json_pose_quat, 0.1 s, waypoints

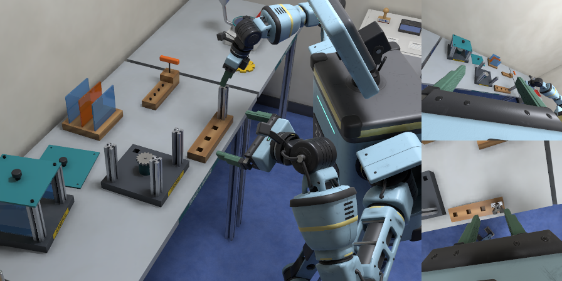R 286 -532 216, 28 -15 -95, -49 -87 -1, 54. L 377 196 530, 61 -74 -29, -63 -68 39, 110. Base. Camera 578 1206 1325, -11 -78 -62, -99 11 3
{"right": {"position": [0.286, -0.532, 0.216], "rotation": [0.037, 0.954, -0.252, 0.156], "gripper": 0.054}, "left": {"position": [0.377, 0.196, 0.530], "rotation": [0.359, 0.782, -0.183, 0.475], "gripper": 0.110}, "base": [0.000, 0.000, 0.000]}

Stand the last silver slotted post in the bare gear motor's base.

{"right": {"position": [0.275, -0.543, 0.202], "rotation": [0.040, 0.955, -0.249, 0.156]}, "left": {"position": [0.377, 0.197, 0.530], "rotation": [0.360, 0.782, -0.183, 0.474]}}
